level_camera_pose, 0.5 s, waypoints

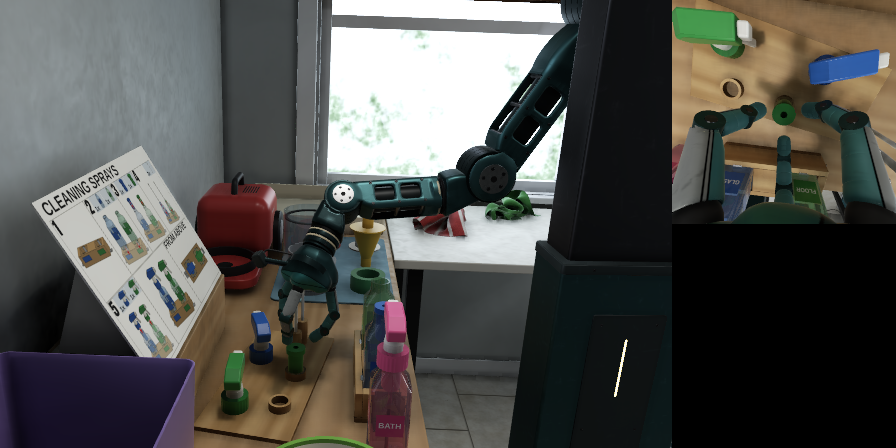R -52 502 958, -20 98 -4, 39 12 91, 48, tips 0 -33 152, 28 16 153, -28 16 153. Base. Camera 602, 1 30 95, 100 -3 0
R487626489480598496539512591048t500500500i500500500m500500500 B500500500

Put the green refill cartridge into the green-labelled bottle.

R487633489480598496539512591048
